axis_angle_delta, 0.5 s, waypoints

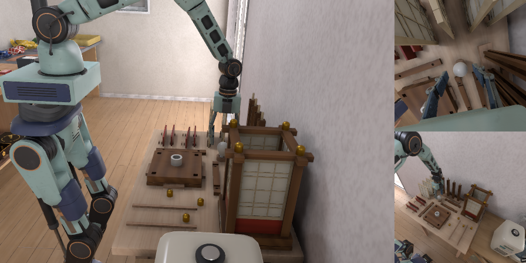R 577 73 85, 0 0 -100, 100 -6 0, 72. Base. Camera 473 -1001 601, 0 91 -41, 100 2 4

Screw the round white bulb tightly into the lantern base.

position: 0.1 0.0 -2.6; rotation: 0.00 -0.98 -0.19 0.2
base: 0.0 0.0 0.0
